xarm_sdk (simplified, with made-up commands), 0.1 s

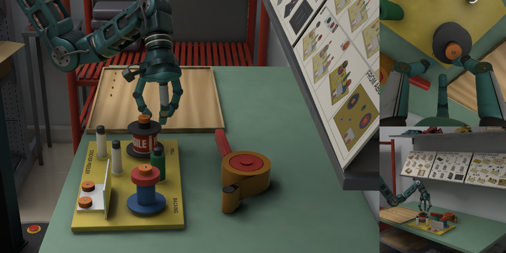R 524 -65 112, 0 0 -100, -55 84 0, 36, tips 0 -25 152, 26 15 153, -21 12 152. Base. Camera 1011 -1203 688, -31 84 -44, 94 35 1
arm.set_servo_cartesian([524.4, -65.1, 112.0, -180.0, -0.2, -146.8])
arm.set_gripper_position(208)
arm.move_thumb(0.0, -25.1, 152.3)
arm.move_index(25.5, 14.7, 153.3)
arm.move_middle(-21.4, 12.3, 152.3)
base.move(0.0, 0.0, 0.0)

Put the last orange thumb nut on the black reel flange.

arm.set_servo_cartesian([495.8, -52.7, 110.9, -179.9, 0.0, -146.7])
arm.set_gripper_position(171)
arm.move_thumb(0.0, -24.6, 152.1)
arm.move_index(16.7, 9.9, 150.8)
arm.move_middle(-21.3, 12.7, 152.3)
